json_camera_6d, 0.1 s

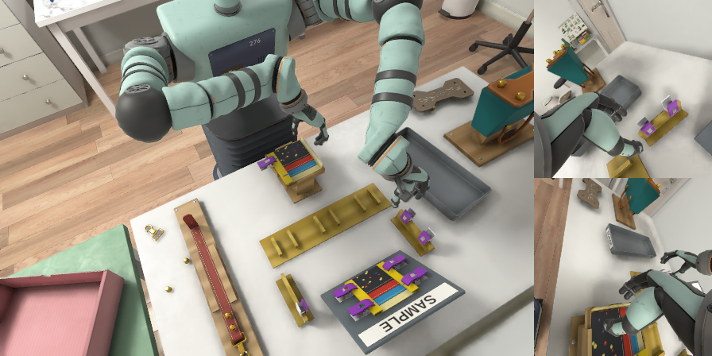R 104 -110 794, -9 49 87, 94 32 -8, 47, tips 13 10 104, 18 69 105, 3 69 105. L 319 48 694, 8 71 70, -91 34 -24, 47, tips 13 -9 105, 18 -69 105, 3 -69 105. Base. Camera 735, -10 -55 -83
{"right": {"position": [0.104, -0.110, 0.794], "rotation": [0.322, -0.809, 0.491, 0.942, 0.324, -0.084], "gripper": 0.047, "thumb": [0.013, 0.010, 0.104], "index": [0.018, 0.069, 0.105], "middle": [0.003, 0.069, 0.105]}, "left": {"position": [0.319, 0.048, 0.694], "rotation": [0.410, 0.618, -0.670, -0.908, 0.343, -0.240], "gripper": 0.047, "thumb": [0.013, -0.009, 0.105], "index": [0.018, -0.069, 0.105], "middle": [0.003, -0.069, 0.105]}, "base": [0.000, 0.000, 0.000]}

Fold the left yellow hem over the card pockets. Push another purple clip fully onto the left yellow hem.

{"right": {"position": [0.104, -0.109, 0.796], "rotation": [0.322, -0.809, 0.491, 0.942, 0.324, -0.084], "gripper": 0.047, "thumb": [0.013, 0.009, 0.104], "index": [0.018, 0.069, 0.105], "middle": [0.004, 0.070, 0.105]}, "left": {"position": [0.320, 0.050, 0.695], "rotation": [0.410, 0.618, -0.670, -0.908, 0.343, -0.240], "gripper": 0.046, "thumb": [0.013, -0.011, 0.105], "index": [0.017, -0.067, 0.105], "middle": [0.003, -0.067, 0.105]}, "base": [0.000, 0.000, 0.000]}
